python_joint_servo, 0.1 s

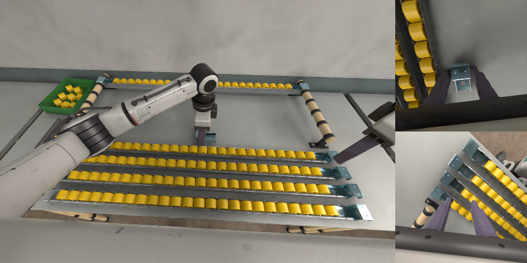R joints 65 84 -63 117 89 -93 2, 362 -402 137, 0 1 -100, -50 86 0, 47. L joints 60 6 -67 75 56 -99 -30, 485 4 20, 0 0 -100, 100 0 0, 50. Torso joints 385. Base. Head 3 54. Camera 143 4 524, 58 3 -81, 5 -100 0
right.servo_j([1.138, 1.467, -1.093, 2.046, 1.558, -1.630, 0.043])
right.gripper.move(0.047)
left.servo_j([1.049, 0.102, -1.161, 1.310, 0.978, -1.731, -0.525])
left.gripper.move(0.050)
torso.move(0.385)
base.move(0.000, 0.000, 0.000)
head.move(0.050, 0.949)

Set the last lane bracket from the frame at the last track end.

left.servo_j([1.050, 0.101, -1.162, 1.308, 0.977, -1.731, -0.525])
left.gripper.move(0.010)
head.move(0.052, 0.949)
